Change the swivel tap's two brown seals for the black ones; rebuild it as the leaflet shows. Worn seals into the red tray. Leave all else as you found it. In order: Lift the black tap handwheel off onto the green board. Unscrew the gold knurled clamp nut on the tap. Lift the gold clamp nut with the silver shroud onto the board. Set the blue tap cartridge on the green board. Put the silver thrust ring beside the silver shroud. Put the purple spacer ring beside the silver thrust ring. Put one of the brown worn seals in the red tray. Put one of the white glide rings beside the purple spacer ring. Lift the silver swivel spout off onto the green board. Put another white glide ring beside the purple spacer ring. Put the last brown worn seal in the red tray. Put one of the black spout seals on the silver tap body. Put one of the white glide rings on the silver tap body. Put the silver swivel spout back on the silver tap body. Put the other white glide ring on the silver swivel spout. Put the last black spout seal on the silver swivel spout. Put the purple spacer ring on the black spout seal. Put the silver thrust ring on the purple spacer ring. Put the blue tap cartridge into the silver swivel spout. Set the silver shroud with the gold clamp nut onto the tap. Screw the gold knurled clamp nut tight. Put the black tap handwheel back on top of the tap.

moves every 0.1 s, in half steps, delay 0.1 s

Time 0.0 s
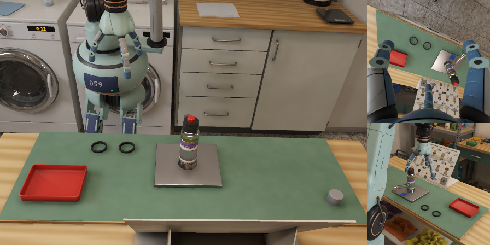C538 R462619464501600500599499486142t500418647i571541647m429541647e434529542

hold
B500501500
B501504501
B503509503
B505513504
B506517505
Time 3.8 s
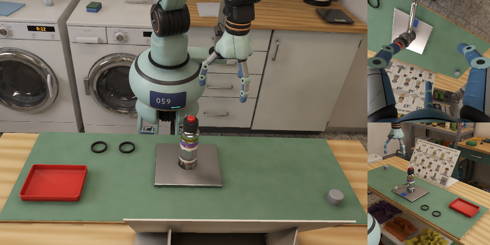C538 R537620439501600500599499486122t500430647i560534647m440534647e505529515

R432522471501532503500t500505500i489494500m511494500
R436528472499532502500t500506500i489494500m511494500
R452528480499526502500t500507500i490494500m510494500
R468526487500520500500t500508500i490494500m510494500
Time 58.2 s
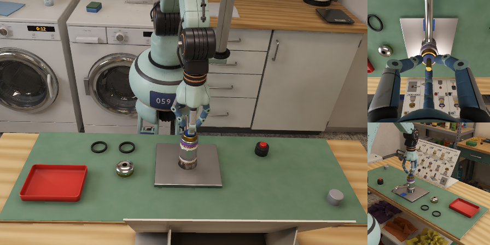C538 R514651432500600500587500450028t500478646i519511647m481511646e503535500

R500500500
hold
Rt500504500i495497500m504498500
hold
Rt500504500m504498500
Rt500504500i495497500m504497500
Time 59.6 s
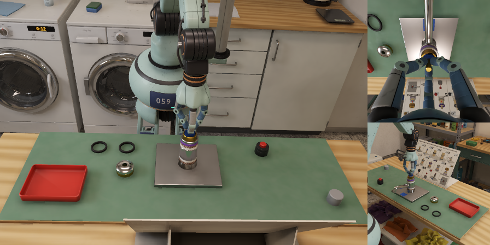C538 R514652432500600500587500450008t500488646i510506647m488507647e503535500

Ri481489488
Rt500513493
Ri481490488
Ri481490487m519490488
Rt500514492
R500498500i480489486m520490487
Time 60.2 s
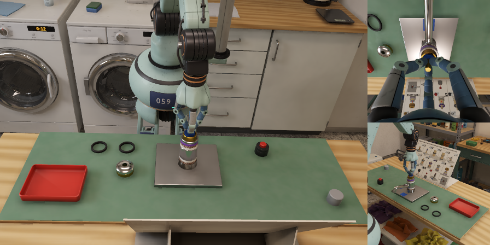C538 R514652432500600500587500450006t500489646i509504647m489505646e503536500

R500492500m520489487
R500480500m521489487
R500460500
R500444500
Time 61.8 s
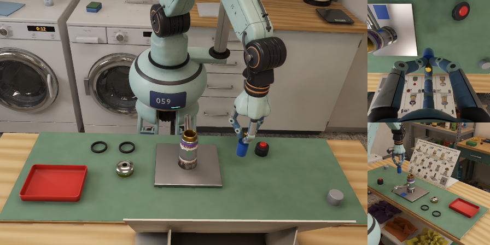C538 R555653423499600500587501450006t500489646i509504647m489505646e519545490

R589550479
R584554482
R568554485
R550552489
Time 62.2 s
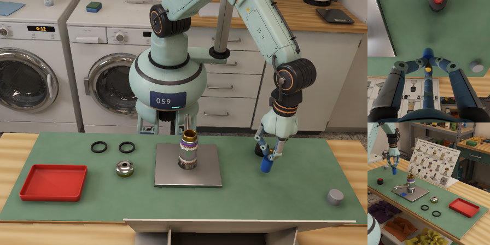C538 R574665419499600501587501450006t500489646i509504647m489505646e531557482

R528542492t500515492i479490486
R511532497
R502520501
R500514500
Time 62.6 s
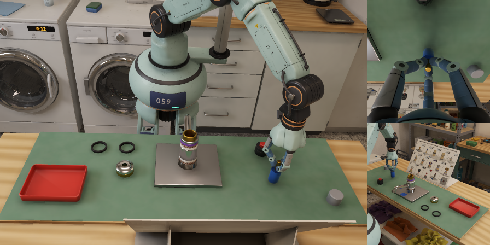C538 R579673417500600500587500450006t500489646i509505647m489506646e537565479

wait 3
Rt500511494i484492490m516492491
Rt500504498i494497497m506497497
Rt500499500i501500500m499500500
Rt500497500i503502500m497502500
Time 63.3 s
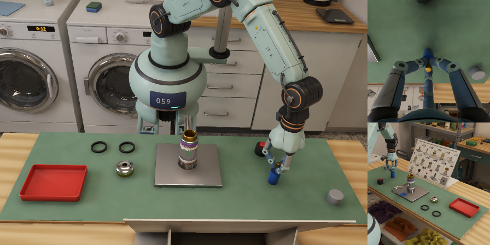C538 R579674417500600500587500450007t500489646i509505647m489506647e537566478

Rt500495500i504502500m496502500
Rt500490500i510506499m492505499
Ri508505500m494504500
Rt500495500m496503500
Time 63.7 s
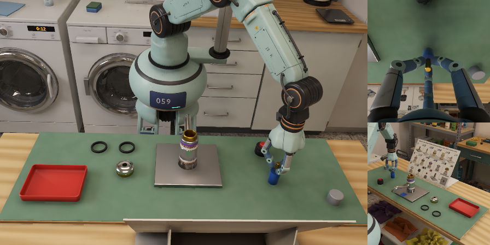C538 R579674417500600500587500450017t500483646i514507647m485508647e537566478

hold
hold
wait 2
R500486500t500488500i511506500m489507500
R500470500t500482501i515509500m485509500
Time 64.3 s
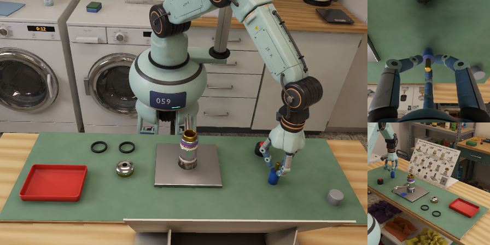C538 R579674417500600500587500450028t500478646i519511647m481511646e537566478

R497452501m486508500
R491442503t500492500i508505500
R468440508
R441448514
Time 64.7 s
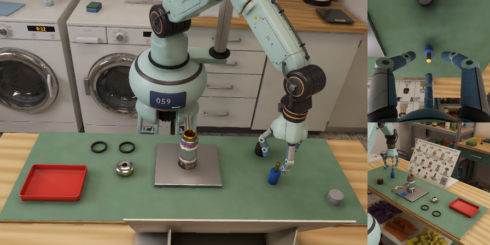C538 R579665417500600500587500450062t500460647i533519647m466519647e535561481

R418458517
R405468519
R402476522
R402480522
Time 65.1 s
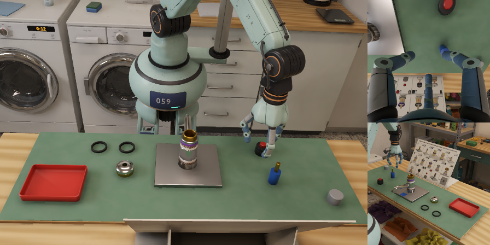C538 R562655421501600500587499450064t500460647i534520647m465520647e524549487

R400480521
R401480520
R400482521
R402484522
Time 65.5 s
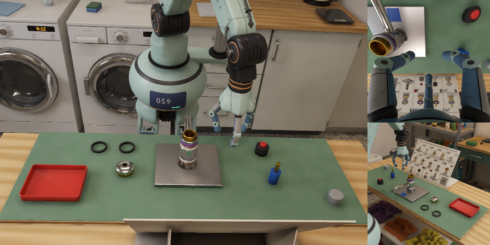C538 R540651426501600499587499450064t500460647i534520647m465520647e513540494

R404492521
R411502519
R437522513
R466540508
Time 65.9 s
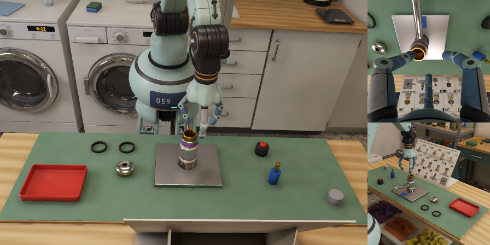C538 R519649431501600499587499450064t500460647i534520647m465520647e504535501

R487548502
R496544501
R500534500
R500522500
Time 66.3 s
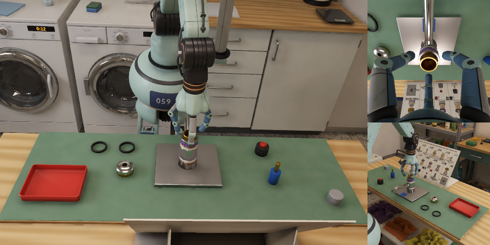C538 R514657432500600500587500450064t500460647i534520647m465520647e503538497

R500510500500498500500
hold
hold
hold
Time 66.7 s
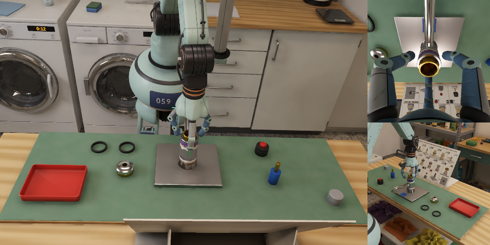C538 R514661432500600500587500451064t500460647i534520647m465520647e504539495

hold
Rt500505500i495497500m504498500
hold
Rt500505500m504498500
Rt500505500i495497500m504497500
Rt500505500i495497500m504497500
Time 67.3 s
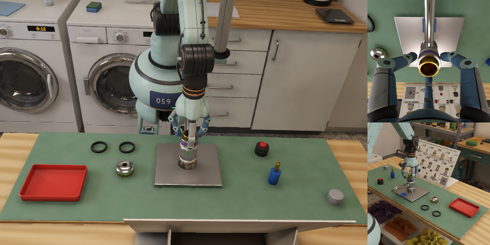C538 R514661432500600500587500451054t500465647i530517647m469518647e504539495

Rt500505500m504498500
Rt500501499i498499499m502499499
Rt500504499i494496498m506497498
Rt500505498i492495497m508496497
Rm507496498
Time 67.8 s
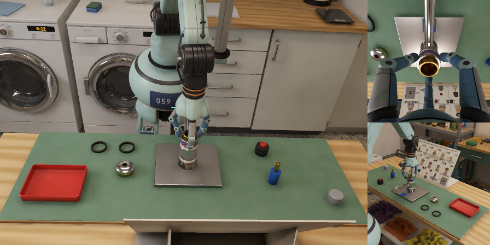C538 R514661432500600500587500451049t500468646i528516647m471517647e504539495

R500496500
R500486500i493497498
R500470500
R500452500
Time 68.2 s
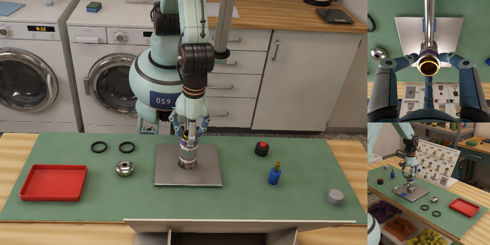C538 R514660432500600500587500451048t500468646i527515647m471516646e504538496

R490448499
R472462495
R446486490
R423510485
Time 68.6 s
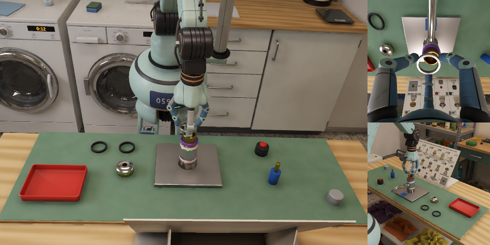C538 R511650432500600500587500451048t500468646i527516647m471516646e502535501

R409526482
R405536483
R406542485
R406546483
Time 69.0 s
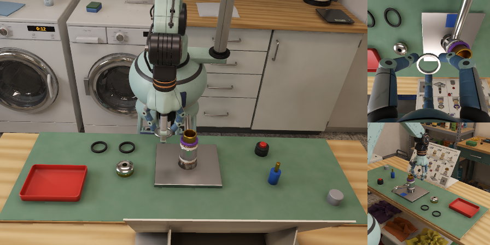C538 R492655428500600500587500451048t500468646i527516647m471516646e496538496

R410552485
R417562485
R434568489
R458570492
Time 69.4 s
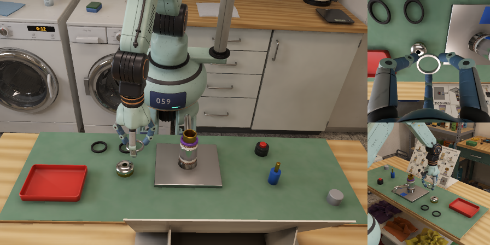C538 R473667425500600500587500451048t500468646i527516647m471516646e487545487

R480562496500500500500
R492546497
R500528500
R501516503
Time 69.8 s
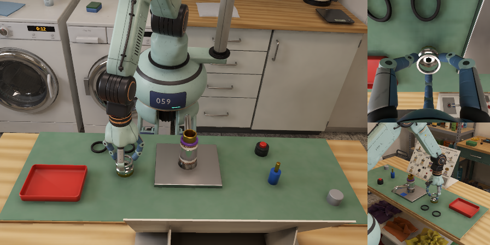C538 R466680424501600500587500451048t500468646i527516647m471516646e483552480

R502510501
R500504500
hold
hold
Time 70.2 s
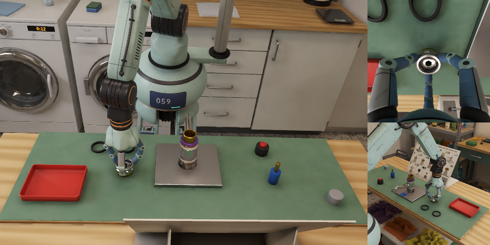C538 R467682424500600500587500451048t500468646i527516646m471516646e483554479

Rt500504499i495497498m505497498
Rt500501500i498499500m502499500
Rt500499500i501501500m499501500
Rt500497500i503502500m497502500
Rt500495500i504503500m496502500
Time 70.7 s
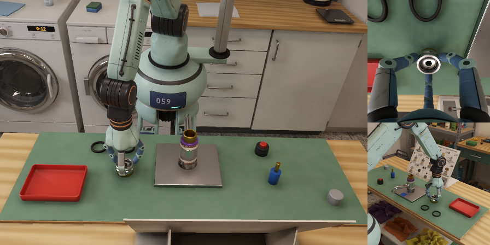C538 R467682424500600500587500451051t500467646i528516647m470517647e483554479

Rt500493500i507504500m495503500
Rt500495500i505503500m497502500
hold
hold
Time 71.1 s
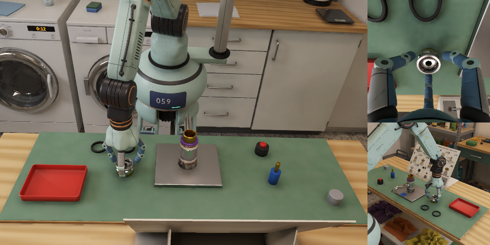C538 R467682424500600500587500451063t500460646i534520647m466520646e483554479

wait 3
R500486500
R502470501
R508450503
R520434503
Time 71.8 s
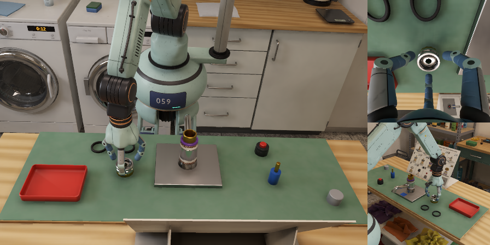C538 R467679424500600500587500451064t500460646i535520647m466520646e483552480

R544428508
R563434513
R578444513
R584452513
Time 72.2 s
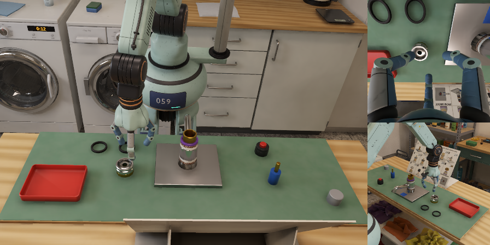C538 R476664426500600500587500451064t500460646i535520647m466520646e489543489

R590458515
R588460515500500500500
R589462517
R589468517
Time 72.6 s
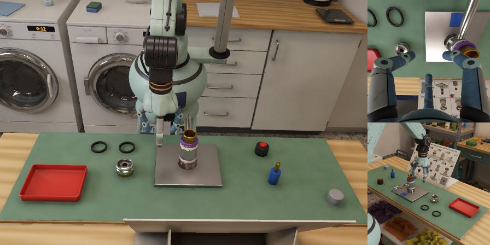C538 R495654429500600500587500451064t500460646i535520647m466520646e497537497

R578482513
R563500508
R539526504
R516546501
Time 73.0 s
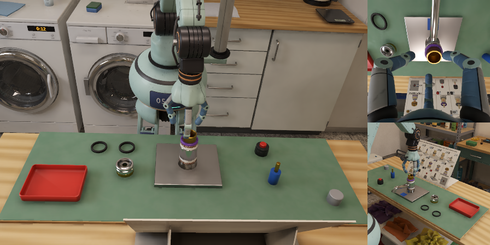C538 R512650432500600500587500451064t500460646i535520647m466520646e502535501

R504550501
R500544500
R500532500
R500520500
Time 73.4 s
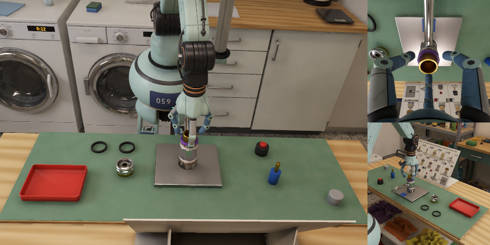C538 R514660432500600500587500451064t500460646i535520647m466520646e504539495

hold
R500502500
R500500500
hold
hold
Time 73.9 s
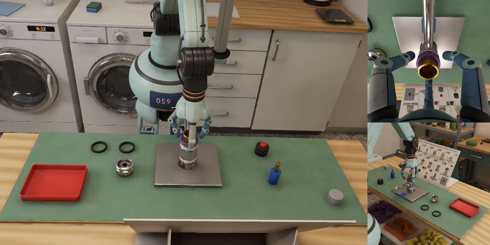C538 R515663432500600500587500451064t500460646i535520647m466520646e504540494

Rt500504500i496497500m504498500
hold
Rt500504500i496497500m504498500
Rt500504500i495498500m504497500
Rt500504500i495498500m504497500
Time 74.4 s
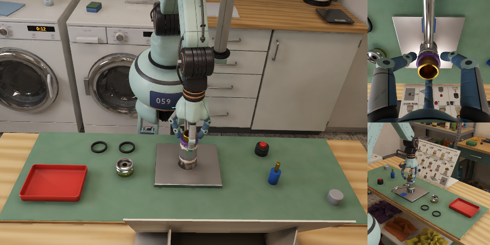C538 R514663432500600500587500451055t500464646i531517647m469518646e504540494

Rt500504500i496498500m504498500
Rt500499500i496497500m500501500
Rt500502500i496497499m504498499
Rt500506498i493496497m507495497
hold
R500496500t500507498i494497498m507495498
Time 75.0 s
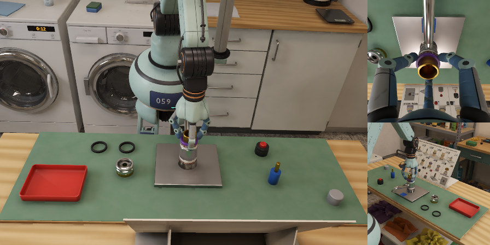C538 R515663432500600500587500451049t500466647i527515647m472516646e504540494

R500486500
R500470500
R500450500
R492444499
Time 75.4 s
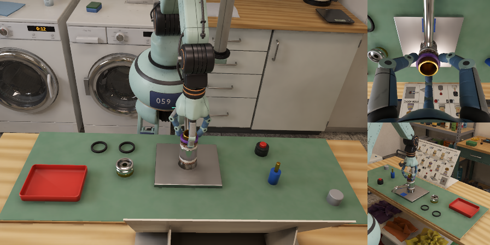C538 R514660432500600500587500451048t500467646i526516646m472516646e504538496

R480452497
R458474492
R430500487
R411520483
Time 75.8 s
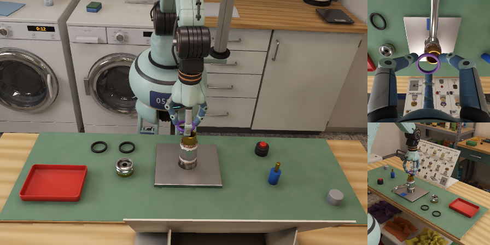C538 R510650431500600500587500451048t500467646i526516646m472516646e501535501

R403532482
R403538482
R405542483
R406548483
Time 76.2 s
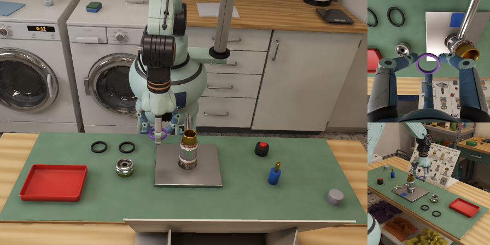C538 R489656428501600500587499451048t500467646i526516646m472516646e494538495

R412558485
R430566487m507494498
R452570492
R474562496
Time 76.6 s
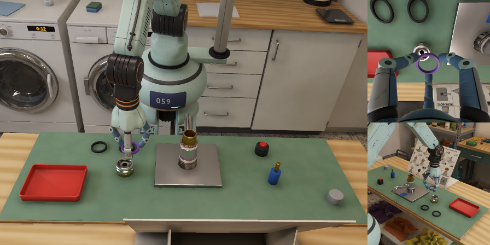C538 R470668424501600500587500451048t500467646i526516646m472516646e486546486

R491546497
R500530500
R502518501
R500510500
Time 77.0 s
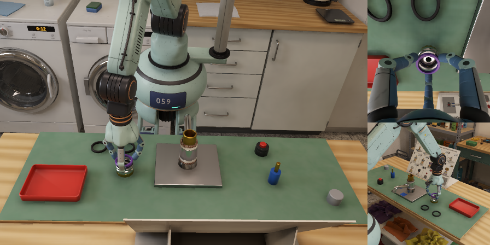C538 R467679424500600500587500451048t500467646i526516646m472516646e483552480

hold
hold
hold
Rt500504499i496497499m505495498
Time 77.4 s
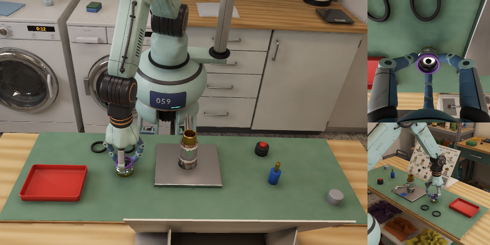C538 R467680424500600500587500451048t500467646i526516646m472516647e483552480

Rt500501500i499499500m502498500
Rt500499500i501501500m499501500
Rt500497500i503502500m497502500
Rt500495500i505503500m496503500
Rt500494500i507503500m495503500
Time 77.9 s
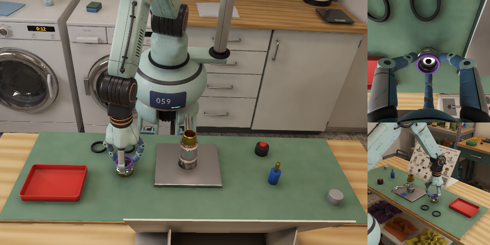C538 R467680424500600500587500451053t500465646i528517646m469517647e483552480

Rt500496500
hold
hold
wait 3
R500486500
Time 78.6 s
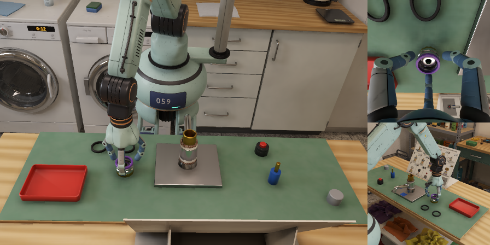C538 R467680424500600500587500451064t500460646i534520646m465520647e483552480

R502470501
R512452502
R526438504
R547436510
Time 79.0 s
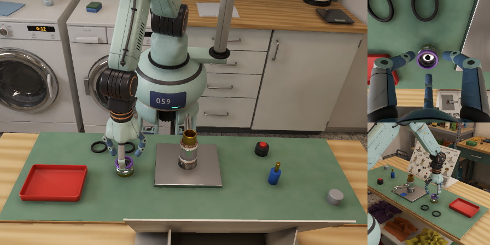C538 R468674424500600500587500451064t500460646i534520646m465520647e484549483

R571440513
R583448515
R588454515
R590456515
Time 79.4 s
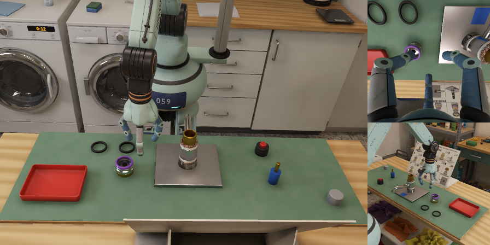C538 R482661426500600499587500451064t500460646i534520646m465520647e492541492

R592456516
R589462517
R588470515
R572490511
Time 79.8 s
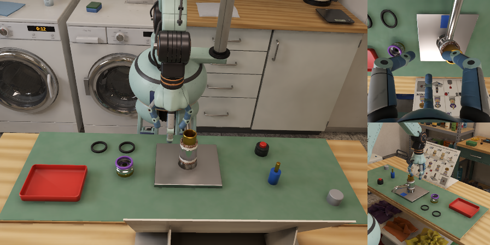C538 R502652430499600499587500451064t500460646i534520646m465520647e499536499

R552510507
R528536505
R510554501
R502556501
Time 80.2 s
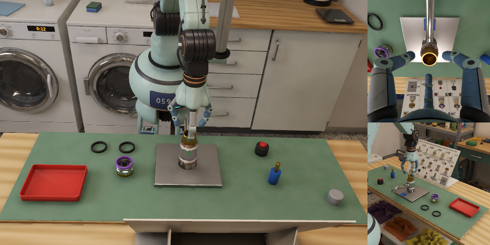C538 R514653432500600500587500451064t500460646i534520646m465520647e503536499

R500548500
R500534500
R500520500
R498508499
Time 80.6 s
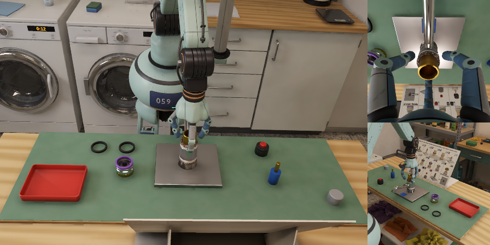C538 R514664432500600500587500451064t500460646i534520646m465520647e504540493

hold
hold
hold
Rt500505500i496498500m505497500
hold
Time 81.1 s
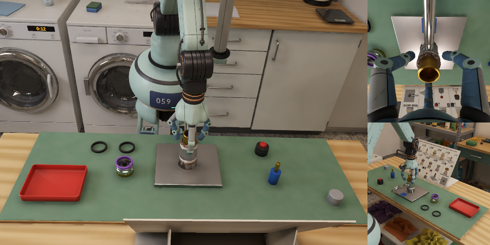C538 R514665432500600500587500451064t500460646i534520646m465520647e504540493

Ri496498500
Rt500505500i496498500m505497500
Ri496498500m505497500
Rt500504500i496498500m505497500
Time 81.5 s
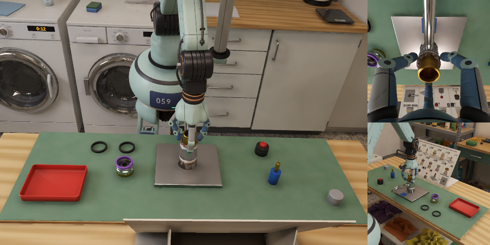C538 R514665432500600500587500451051t500467646i529517646m471517647e504540493

Rt500501500i500499500m501499499
Rt500504499i496497499m506497498
Rt500506498i493496498m508495497
hold
R502496501i493496498
R502488501m508495498
R500470500
